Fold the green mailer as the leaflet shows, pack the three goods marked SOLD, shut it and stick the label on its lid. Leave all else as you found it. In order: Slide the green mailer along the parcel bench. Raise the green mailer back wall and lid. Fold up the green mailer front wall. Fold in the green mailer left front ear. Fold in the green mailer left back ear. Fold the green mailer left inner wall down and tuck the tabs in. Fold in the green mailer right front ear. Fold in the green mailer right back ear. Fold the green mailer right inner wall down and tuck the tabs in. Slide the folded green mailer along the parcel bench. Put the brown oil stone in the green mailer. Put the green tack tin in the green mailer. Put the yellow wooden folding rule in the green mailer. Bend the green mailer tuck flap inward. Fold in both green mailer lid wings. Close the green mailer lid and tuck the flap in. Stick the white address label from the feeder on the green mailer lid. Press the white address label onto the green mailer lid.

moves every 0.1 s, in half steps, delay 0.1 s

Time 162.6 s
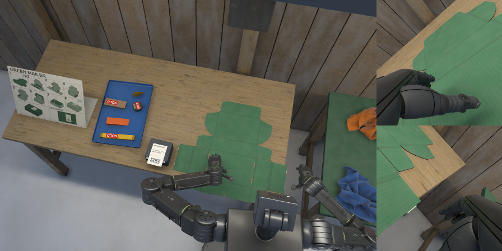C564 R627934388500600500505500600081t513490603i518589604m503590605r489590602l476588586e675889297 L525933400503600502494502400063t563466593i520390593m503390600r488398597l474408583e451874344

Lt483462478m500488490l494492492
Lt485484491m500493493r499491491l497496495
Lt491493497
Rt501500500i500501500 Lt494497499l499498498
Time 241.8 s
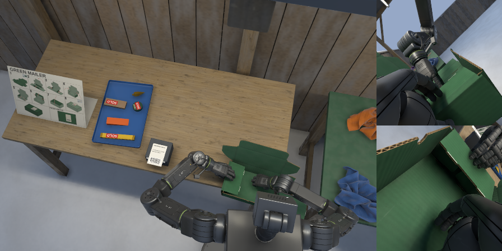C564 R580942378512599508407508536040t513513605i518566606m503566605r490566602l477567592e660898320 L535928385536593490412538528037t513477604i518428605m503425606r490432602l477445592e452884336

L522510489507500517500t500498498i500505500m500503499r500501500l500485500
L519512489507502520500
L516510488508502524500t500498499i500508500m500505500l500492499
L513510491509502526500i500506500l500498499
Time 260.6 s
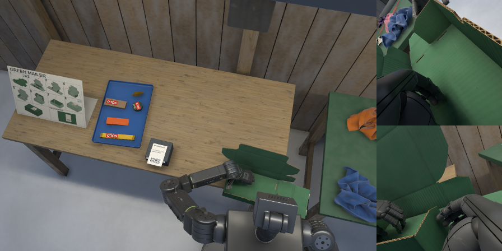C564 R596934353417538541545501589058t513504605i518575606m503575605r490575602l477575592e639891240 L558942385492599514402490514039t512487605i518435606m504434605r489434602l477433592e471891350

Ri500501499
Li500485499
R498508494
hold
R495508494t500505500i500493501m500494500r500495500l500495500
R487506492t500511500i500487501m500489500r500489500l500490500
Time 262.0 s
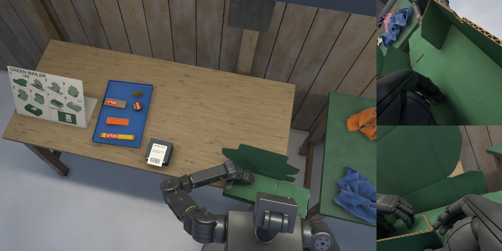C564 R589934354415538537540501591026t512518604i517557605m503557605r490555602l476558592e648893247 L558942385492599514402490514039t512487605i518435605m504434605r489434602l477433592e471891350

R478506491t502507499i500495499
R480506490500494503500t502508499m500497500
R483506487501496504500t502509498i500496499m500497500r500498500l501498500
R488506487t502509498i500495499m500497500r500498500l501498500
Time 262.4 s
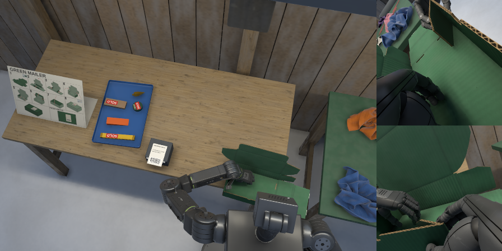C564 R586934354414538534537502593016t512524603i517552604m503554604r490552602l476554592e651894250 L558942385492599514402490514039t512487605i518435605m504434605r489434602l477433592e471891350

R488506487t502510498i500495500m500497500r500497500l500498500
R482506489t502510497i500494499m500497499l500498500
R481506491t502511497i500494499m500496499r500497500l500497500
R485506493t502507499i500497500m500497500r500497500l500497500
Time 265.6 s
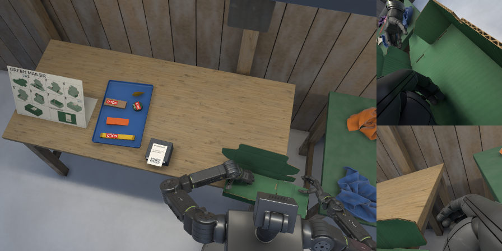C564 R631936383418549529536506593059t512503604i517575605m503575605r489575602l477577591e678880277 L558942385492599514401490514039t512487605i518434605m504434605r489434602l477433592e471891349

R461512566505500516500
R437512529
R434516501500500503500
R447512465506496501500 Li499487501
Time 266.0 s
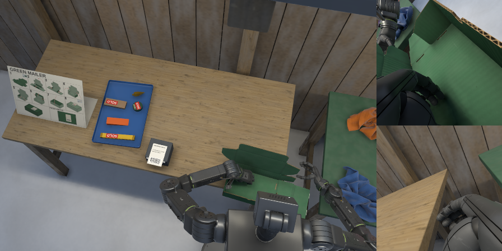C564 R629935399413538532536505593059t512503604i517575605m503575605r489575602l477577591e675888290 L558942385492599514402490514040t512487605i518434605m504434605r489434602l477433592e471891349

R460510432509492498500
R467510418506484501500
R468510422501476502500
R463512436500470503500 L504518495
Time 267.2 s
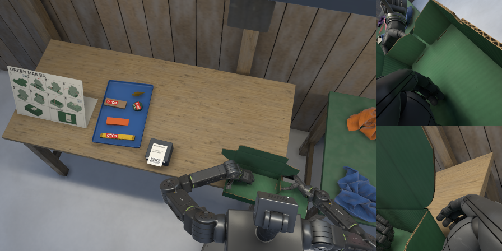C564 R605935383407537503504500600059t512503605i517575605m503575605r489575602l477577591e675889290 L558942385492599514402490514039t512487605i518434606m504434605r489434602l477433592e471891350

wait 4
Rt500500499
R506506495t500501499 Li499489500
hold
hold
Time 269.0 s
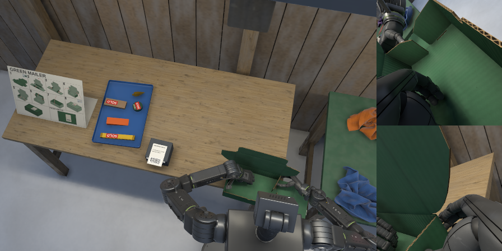C564 R601934385408538507507500600034t512517604i517566605m503562606r489561603l477561592e674889292 L558942385492599514402490514039t512487605i518435604m504434605r489434602l477433592e471891349

R473506497501510502500t503522494i500485498m500495498r501496499
R476506501503510500500t504529489i499482496m501490497r501494498
R477508499503510500500t503522492m501490497r501493498
R479508498503508500500t501516493i500480494m501487496r500493498l500496500
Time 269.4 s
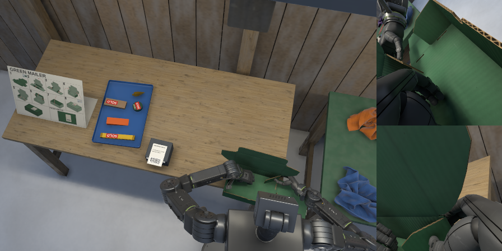C564 R597933387408538513513499599009t514537599i517559604m503559604r490558601l477561592e673891292 L558942385492599514402490514039t512487605i518435605m504434605r489434602l477433592e471891349

R479508498501506502500t500508498i500481495m500488498r500495499l500493500
R479506498500504503500t500506498r500496500l500493500
R482506499500502503500t499504499i500486496m500492499
R484508499t499499501i501491498m500497500 Li499484501
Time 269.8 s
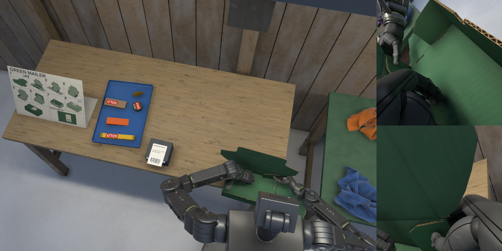C564 R596933388409538517518498598002t513539599i517553604m503553604r490553601l477554592e671893293 L558943385491599514402490514037t512487605i517439605m504434605r489434602l477433592e471891349

R482508499t498494502i501495499m500499500r500501501 Li499482502
R477508499t498492503i500498500m500501501r500501501 Li499480501
R482508499t499491502i500499500m500502500r500502501 Li500479501
Rt500493502i500501500m500502500 L504516495i500479500
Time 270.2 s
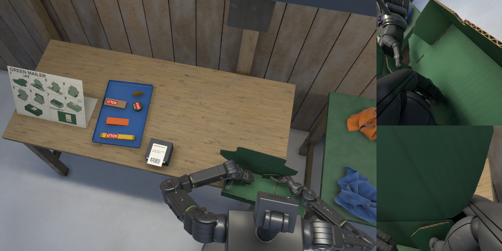C564 R593933390409538517518498598010t511531602i517553604m503553604r490553602l477553592e670894295 L558942385491599514402489514037t512487605i517439605m504434605r489434602l477433592e471891349

Rt501495501i500501500m500502500 Li500479500
Rt501500501i500499501m500499501l500497500 Li500478500
R501508492t501505499i500498500m500498500 Li500478499
Rt501508498i500496499m500497500 Li500477499
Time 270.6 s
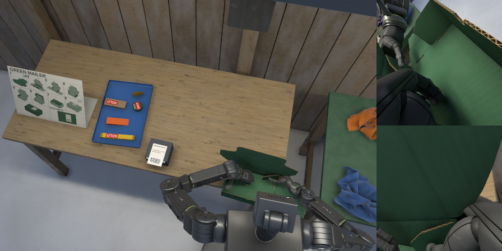C564 R592933390409538517517498598016t511525604i518554605m503554605r490554602l477552592e670894296 L558942385491599514402489514037t512487605i518438606m504434605r489434602l477433592e471891349

Rt501503499i500498499 L505518494i500476499
Rt500500501i500498500
Rt500497501m500499500 Li499475499
Ri500499500 Li499474498
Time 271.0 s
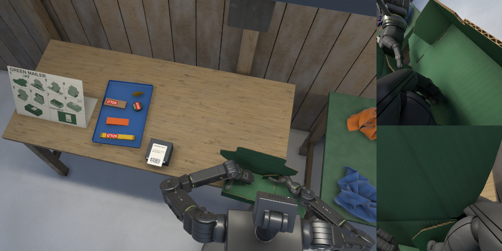C564 R592933390409538517517498598013t512528604i518554605m503553605r490554602l477551592e670894295 L558942385491599514402489514038t512487605i518438605m504434605r489434602l477433592e471891350

hold
Rt501499500m500499500 Li499473498
Rl500499500 Li499472498
R504508492i500499500
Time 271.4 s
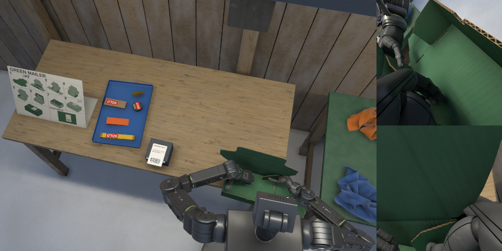C564 R592933390409538517517498598016t512525604i518554605m503554605r490554602l477551592e670894295 L558942385491599514402489514038t512487605i518438605m504434605r489434602l477433592e471891350

R511508487497500502500t500501500i500499500m500499500l500499500
R518508484t499500500i500501500m500501500r500501500l500501500 Li500471497
R526508478497496502500t500499500i500501500m500502500r500502500l500502500
R532508476497492502500t500498500i500502500r500503500l500502500 Li500472497
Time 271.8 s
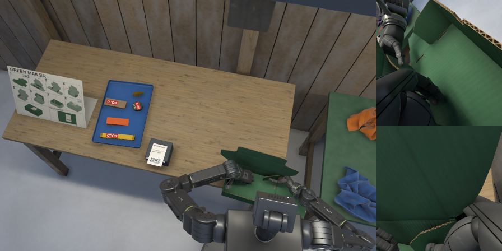C564 R593933389409538516517499599018t512524604i518556606m503555606r490555602l477552592e671894295 L558942385491599514402489514039t512487605i517435605m504434605r489434602l477433592e471891350

R534508475498490501500t500497500i500502500m500502500r500503500l500502500
R535508477498486501500t500493500i500505499m500506499r500506500l500505500 Li500478497
R535508480500486503500t500487500i500511499m500510499r500511500l500515500 Li500481497
R537508480500486503500t501482499i499516499m500516498r500514500l500522498 Li500482498
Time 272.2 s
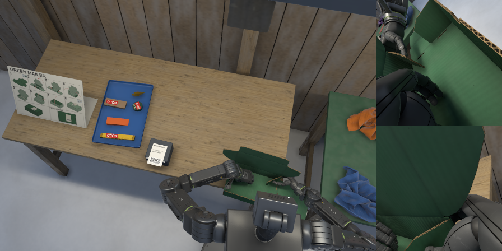C564 R598933386408538510511500599030t512518604i518562605m503561606r490560602l477557592e673891293 L558942385492599514402490514042t512487605i517429605m504434605r489434602l477433592e471891349

R539506482t501488500i500511500m500511500r500510500l500514499 L505516494i500483498
R542506479498498501500t501495500i500503500m500504500l501504499 Li501484499
R549508479498506501500t500501500l500501500 L505518494i501485499
R561506472498508501500t500502500l500501500 Li501486499
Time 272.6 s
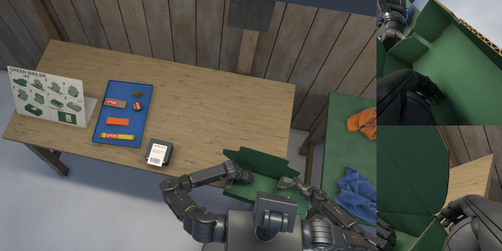C564 R603933384408538506506500600056t513505604i518573605m503573605r490572602l477573591e675888292 L558942385492599514402490514042t512487605i517429605m504434605r489434602l477433592e471891349

R586492459502508503500 L504518492i501487499
R597484443507506502500 Li500488500
R584486428522506496500 Li500489500
R562496422537506486500 Li501490500
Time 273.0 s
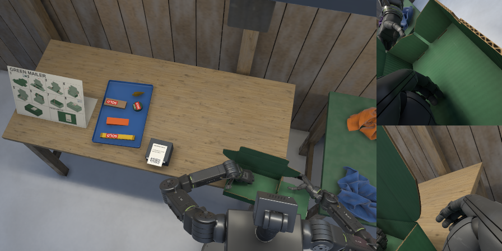C564 R616930381408537511510496599053t513507604i518572605m503572605r490572602l477575591e677884284 L558942385492599514401490514041t512487605i518430606m504434605r489434602l477433592e471891349

R538508417546506478500
R527520415548506474500 Li501491500
R522524415549504472500
R521524417549504469500 Li501492500
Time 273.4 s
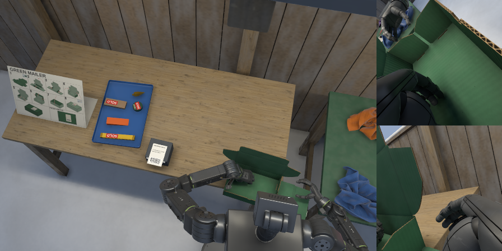C564 R624930370414544524511470595053t513507604i518572605m503572605r490572602l477575591e671886267 L558942385492599514401490514041t512487605i517431606m504434605r489434602l477433592e471891349

R520520423550504463500 L502520493i501493500
R519522421549506459500 Li501494500
R518522423547508453500
R518522423547512448500e424534467 Li501494500
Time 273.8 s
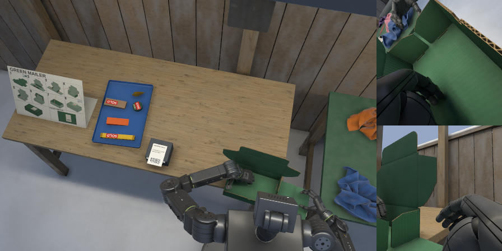C564 R628933358425553540504443582053t513507604i518572605m503572605r490572602l477575591e658890252 L558942385492599514401490514041t512487605i517432606m504434605r489434602l477433592e471891349

R518524423547516446500 Li501495500
R512532419546520444500 L498520494
R504550410541522445500 L498522494i501496500
R491574410534524452500
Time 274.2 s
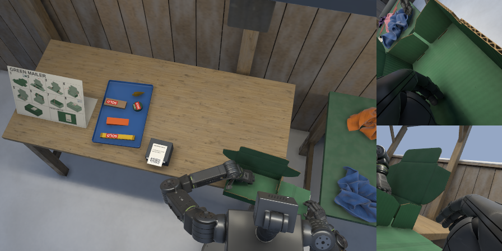C564 R631936347448559562490424564053t513507604i518572605m503572605r490572602l477575591e640892241 L559942385492599514401490514041t512487605i517432605m504434605r489434602l477433592e471891349

R478602419523522463500e432538513 Li501497501
R471624437512520476500e472542533
R470640462507516485500e497558557 L498522494i501498502
R477634489503512490500e500570574
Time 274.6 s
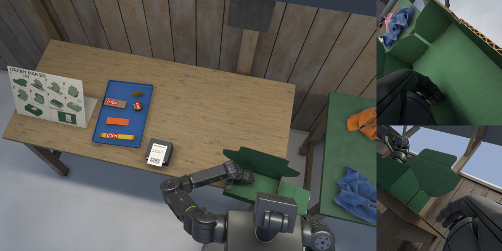C564 R628951335469558576482418555053t513507604i518572605m503572605r490572602l477575591e623895237 L559942385493599514401491514040t512487605i517432605m504434605r489434602l477433592e471891349

R485598521e504566576 Li502498501
R493554548i500496500 Li502498501
R500524564i500495500
R503502562496498498500i500495501
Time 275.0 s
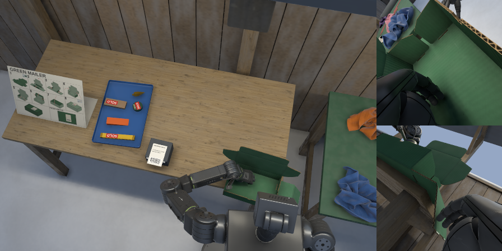C564 R626965338474557578482418554053t513507604i517573605m503572605r490572602l477575591e622903246 L559942385493599514401491514040t512487605i518433605m504434605r489434602l477433592e471891349

R509476543494494499500 Li501499501
R514450522493490498500
R518430507490486497500 L495522494
R515418504489480495500i501502500
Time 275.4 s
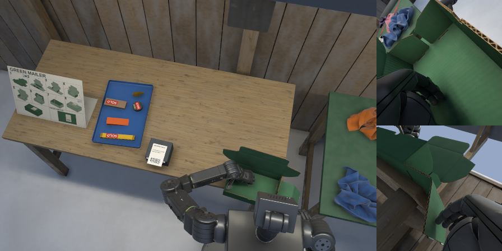C564 R627960345472560575479420556051t513507604i517569606m503572605r490572602l477575591e626903247 L559942385493599514401491514040t512487605i518433605m504434605r489434602l477433592e471891349

R513406511485472493500 Li501500501
R508396521481464491500i501502499
R499388533479454488500
R485384541477446485500i500501500e704416591
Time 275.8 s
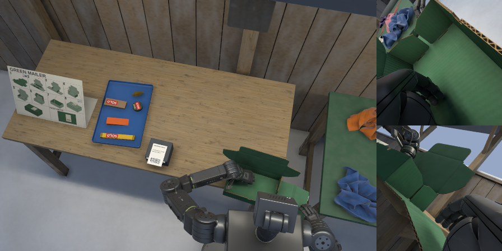C564 R629945347464568564466427559053t513506604i518571605m503572605r490572602l477575591e639893241 L559942385493599514401491514040t512487605i517433605m504434605r489434602l477433592e471891349

R466388535477438482500e708404630 Li502501501
R450394530479434481500e694398663
R433412517477438482500e666400686
R425430506477446485500 L495522494
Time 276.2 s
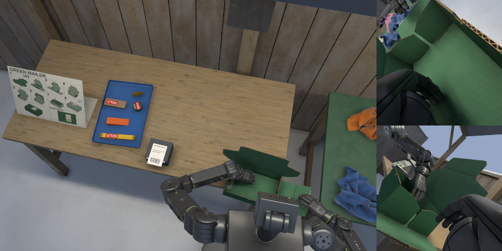C564 R624927353454580540439440552054t513505604i518572606m503572605r490572602l477575591e668875251 L559942385493599514401491514040t512487605i518434605m504434605r489434602l477433592e471891349

R432448505482458489500t500502501 Li501501501
R440466497483468490500e565458663
R451490484480474493500t500504501e537492632
R471490511491482482500e529486635 Li501502501
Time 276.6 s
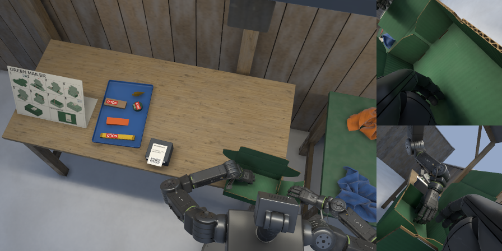C564 R612917359455586523423449539055t513504605i518572606m503572605r490572602l477575591e684862273 L559942385493599514401491514040t512487605i518434605m504434605r489434602l477433592e471891349

R481484521497482485500t500505500e518498629 L497520492
R475492513494476492500e496542610
R466512490490474500500t499504499e475596571 L495520494
R459518495e462632553 Li500503500
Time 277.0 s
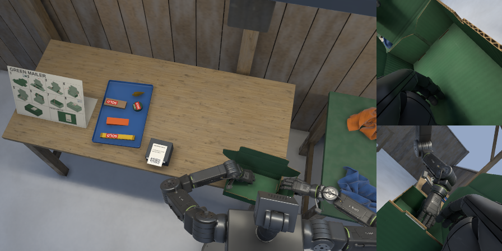C564 R606913366459589517416455530057t511503605i518572606m503572605r490572602l477575591e688856292 L559942385493599514401491514040t512487605i519434606m504434605r489434602l477433592e471891349

R458524506t502509500
R461532511t502511500 Li500497501
R469538508t501512500 Li500491502
R475540503501500502500t501512500 L498518491i500488502m500500501
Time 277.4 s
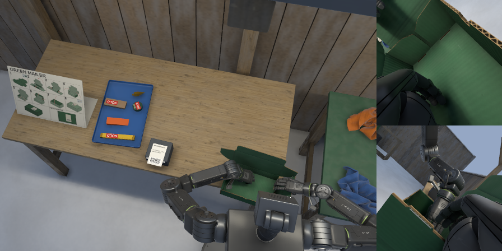C564 R598917367457589513414455525056t512504604i518572606m503572605r490572602l477575591e686867295 L558943385491599514402489514033t512487605i518445604m504435605r489434602l477433592e471891349

R481544501 L500518490i501484502
R484550502500500500500 L501520492i501481503m500497502
R493550500 Li502479503
R504548499t499502501 Li502477503m500494502
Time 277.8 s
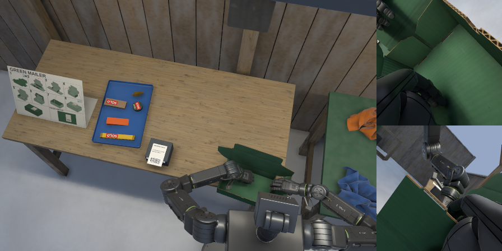C564 R595922367456589513415454525047t513512604i518572606m503572605r490572602l477575591e683874297 L558943385491599515402489514031t512486605i517446603m504438604r489434602l477433592e471891349

R514542495t499500501 Li502474502
R518542491t499499501 Li502473502m499494502
R520542493t499498500 Li502471501m499494502
R520540493t499500500 Li502469500m499493501
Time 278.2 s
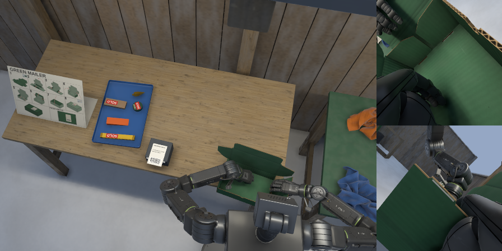C564 R597925367458590514414456524053t513507605i518572606m503572605r490572602l476574592e682875296 L558943385491598515402489514033t512486605i517445604m503437605r489434602l477433592e471891349

R518532491 Li502467500
R517526493t498509500 Li503465499m499492502
R515520494t498511500 L506518491i503464498
Rt498512500 Li503463498
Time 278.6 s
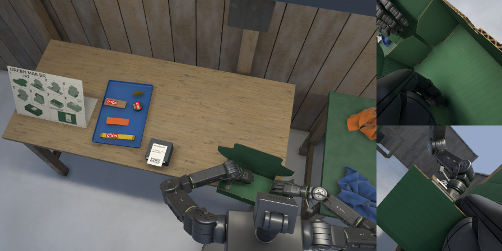C564 R599928366458590514414456524058t513501604i518572606m503572605r490572602l476574591e682875295 L557943386491599515402489513034t512486605i517443604m503435605r489434602l477433592e471891349

Rt498512500 L507518490i503463497
Rt498513500 L507518490m500495501
Rt498513500
R505514496t498513500
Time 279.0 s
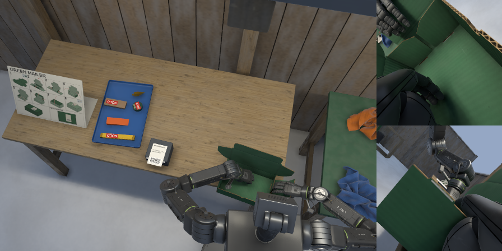C564 R600928366458590514414456524056t513503604i518572606m503572605r490572602l477574591e683875294 L558942385492599514402490514041t512486605i518433605m503431606r489434602l477433592e471891349

Rt498513500 Lm501499500
Li503476497m501501500
R506510498t498513499 Li503479497m500504499
R510496500 L502520493i502483497m500505499
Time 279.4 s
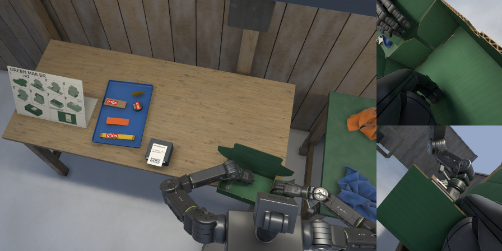C564 R600928366458590514414456524054t513505605i518572606m503572605r490572602l477574591e683875294 L558942385492599514401490514046t512487605i518425605m504430606r489434602l477433592e471891349

R517480503 Li502487498
R527464513 Li502492499
R536458526t499505500 Li501497500
R543460535t499501500 Li501505501
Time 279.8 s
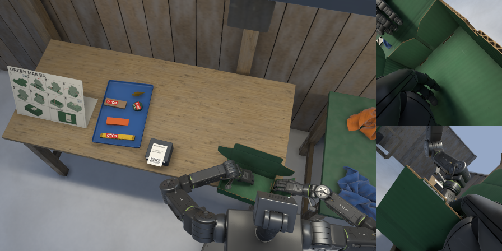C564 R602923368457589513414455525044t511516604i518572606m503572605r490572602l477575591e684872294 L558943385493599514401491514050t512487605i519413604m503434605r489434602l477433592e471891349

R544468542t500498501 L501520492i500511502
R539480543501502502500t500497501 Li500515502
R534488540t500495500 Li500518502
R523496525t500496500 Li500522502
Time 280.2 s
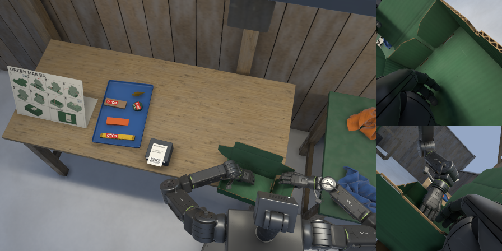C564 R607918375457589513414455525047t512513605i518572606m503572605r490572602l477575591e684870297 L559943385493599514401491514049t512487605i518415604m503435605r489434602l477433592e471891349

R519500506t501496500l500499500 Li500525502
R522500469t501497500 L495522494i500528501
R533496434t501497500 Li500531500
R556504387496500501500 Li499533498
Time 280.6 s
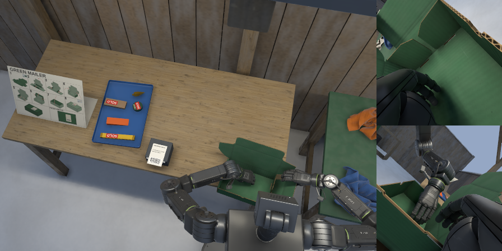C564 R609917376457589513414455525052t512508605i518572606m503572605r490572602l477574591e684871297 L559942385494599513401492514048t512487605i518418604m503435605r489434602l477433592e471891349

R580488386503498500500e527380485 Li499536497
R578488386512492506500e518360511 L492522493i500534495
R583510377502496506500e506366528 Li501525495
R579516388512502506500e497422512 Li500506499
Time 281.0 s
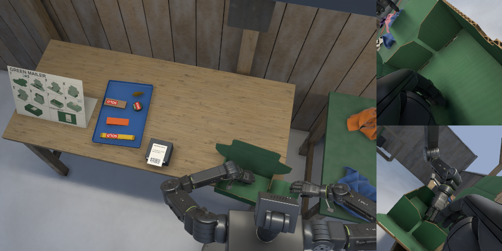C564 R619918360458590508413457525053t513506605i518572606m503572605r490572602l477574591e689845295 L559943385493599514401491514031t512487605i518451602m503434604r489434602l477433592e471891349

R561500421525516511500e497470492 L496518495i500486504
R540502443529524513500 Li500481505m499502503
R533520434519532513500 L496520495i500484503
R529526431514534512500 Li500482503m499503504
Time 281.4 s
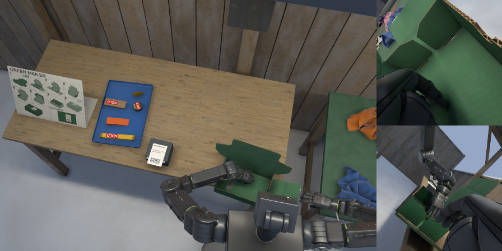C564 R628917351453586520421449534053t513506605i518572606m503572605r490572602l477574591e688829295 L558943385492599514401490514033t512486605i518449603m503433603r489434602l477433592e471891349

R529526434511534512500 Li500480502m500503503
R529524444511536515500 L500520493i500479502m500502503
R528524447509538513500 Li500477502
R521520457507530510500 L500518490i500477502
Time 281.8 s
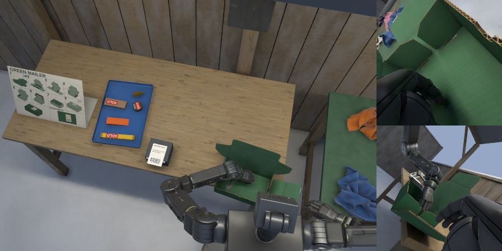C564 R634921342453581534434442547053t513506605i518572606m503572605r490572602l477574591e688829293 L558943385492599515401490514034t512486605i517444603m503434604r489434602l477433592e471891349

R514514472 Li501476501m501502503
L501518492i501475501
L501518492i501476500
Li501477500
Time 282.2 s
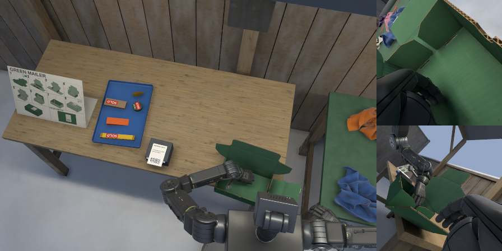C564 R636922338455579542441439553053t513506605i518572606m503572605r490572602l477574591e688832292 L558943386492599515401490514038t512486605i517438604m503434606r489434602l477433592e471891349

hold
Li502479500
L503518490
R498508491 Lm500501500
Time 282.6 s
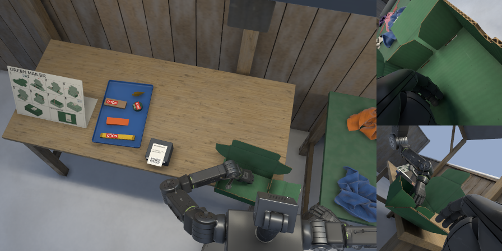C564 R636922338455579541441439553053t513506605i518572606m503572605r490572602l477574591e688832292 L558942386492599514401490514040t512486605i517432605m504435607r489434602l477433592e471891349

Li502483499m500501499
L503518490
Li502484499m500499499
hold
Li502485500m500499499
